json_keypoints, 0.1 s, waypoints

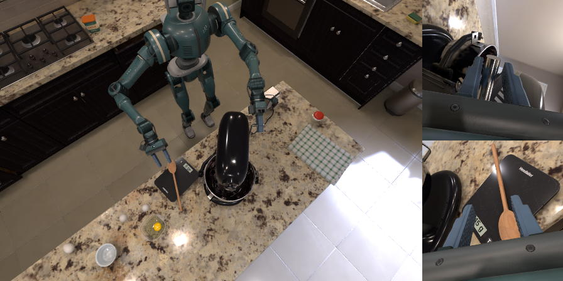R 597 -496 1049, 81 -3 -59, -28 -90 -34, 50. L 770 -46 1239, 81 -43 -41, 34 -25 91, 28. Camera 1003 -461 2080, -34 21 -92, 54 84 0
{"right": {"points": [500.2, -492.3, 1119.2, 607.3, -464.6, 1060.8, 587.5, -527.8, 1037.1]}, "left": {"points": [673.1, 5.0, 1288.8, 777.8, -51.9, 1260.8, 761.8, -40.2, 1217.6]}}

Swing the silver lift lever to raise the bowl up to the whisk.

{"right": {"points": [500.8, -492.1, 1119.1, 607.8, -464.6, 1060.5, 587.6, -527.5, 1036.3]}, "left": {"points": [668.7, 8.0, 1290.1, 777.1, -51.6, 1273.1, 754.1, -34.8, 1209.6]}}
